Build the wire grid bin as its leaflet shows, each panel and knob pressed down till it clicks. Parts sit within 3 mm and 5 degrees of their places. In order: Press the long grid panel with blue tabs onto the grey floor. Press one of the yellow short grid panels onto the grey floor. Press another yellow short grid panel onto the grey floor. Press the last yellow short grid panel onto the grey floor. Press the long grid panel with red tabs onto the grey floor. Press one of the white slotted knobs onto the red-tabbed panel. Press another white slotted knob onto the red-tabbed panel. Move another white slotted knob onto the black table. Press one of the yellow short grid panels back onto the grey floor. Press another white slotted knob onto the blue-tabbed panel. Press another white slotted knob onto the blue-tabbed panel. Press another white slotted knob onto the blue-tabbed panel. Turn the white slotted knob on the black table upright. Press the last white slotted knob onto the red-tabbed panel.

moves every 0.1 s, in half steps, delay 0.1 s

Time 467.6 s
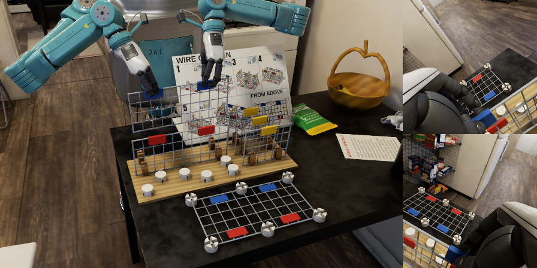C533 R471603465534593517536504407003t515537624i520555625m504556624e382597476 L507603478482598499466495594002t517463624i527446625m504446624e572574530

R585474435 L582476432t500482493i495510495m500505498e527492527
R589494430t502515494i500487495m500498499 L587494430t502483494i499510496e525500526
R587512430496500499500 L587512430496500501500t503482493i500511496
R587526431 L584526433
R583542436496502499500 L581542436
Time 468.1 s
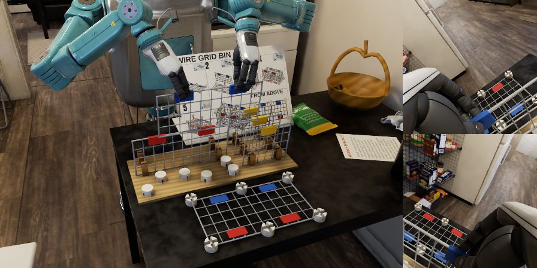C533 R493599448532593516536504407003t515537624i521555626m504555624e404592469 L529600461481598498467496594003t515462624i521445625m504444625e578573536

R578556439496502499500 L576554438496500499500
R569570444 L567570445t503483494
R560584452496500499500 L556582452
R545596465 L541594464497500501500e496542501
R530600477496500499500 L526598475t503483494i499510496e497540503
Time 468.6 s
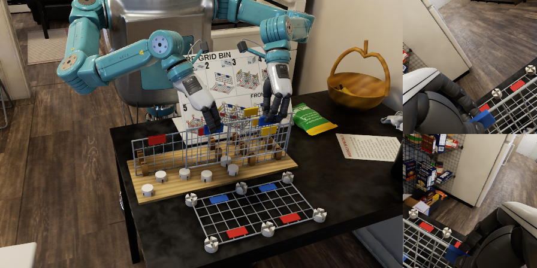C533 R512616434533593515536502407003t515537624i521555626m504555624e420595471 L547617446481598496467497594003t515463624i521445625m504444625e579581537

R515588488 L512586490t503484494e498536506
R506566496 L501564496
R500538500 L497534501t502485494i499509496
hold
hold
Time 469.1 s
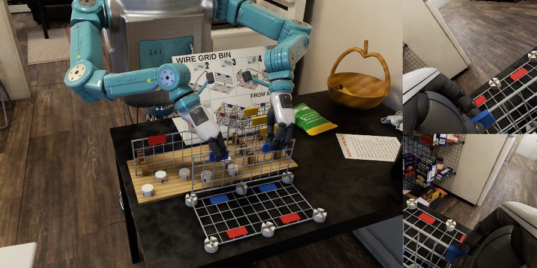C533 R514632432533593514536501407003t515537624i521555626m504555624e423603474 L550634444481598495467498595003t515463624i521445625m504445625e578589538

Lt503483494i499510496
Rt501516494i499486494 Lt503481493i499512496m501506497
R501500503498500499500 L497500501496500499500t503480492i499512495m501507497
R500498506492500499500e490500498 L495500507492498497500i499513494
R499502508492498499500 L497504509492498499500t503481493i499512495
R500510506 L498510506
